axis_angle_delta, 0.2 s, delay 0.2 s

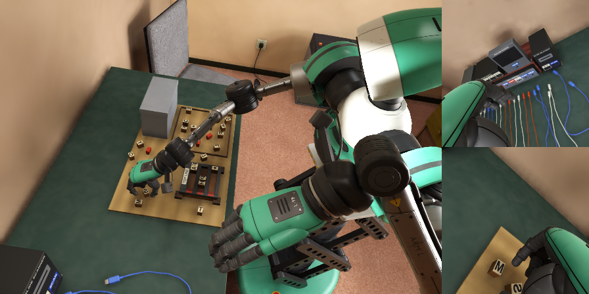R 613 -60 59, -1 0 -100, 97 -23 -1, 22, tips 15 21 124, 15 73 125, 6 43 74, -10 40 66, -22 40 59. L 438 302 449, 0 0 -100, -100 0 0, 96, tips 15 12 123, 21 -106 124, 4 -106 125, -13 -107 122, -28 -104 102. Base. Camera 583 498 902, -21 -64 -74, -98 18 12

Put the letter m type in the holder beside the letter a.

right position: 1.8 1.0 -0.7; rotation: -0.07 -0.73 0.68 0.9; gripper: 2.1; thumb: 0.0 0.0 0.0; index: 0.0 0.0 0.0; middle: 0.0 0.0 0.1; ring: 0.0 0.0 -0.1; little: 0.1 -0.1 0.1
left position: 0.0 0.0 0.0
base: 0.0 0.0 0.0
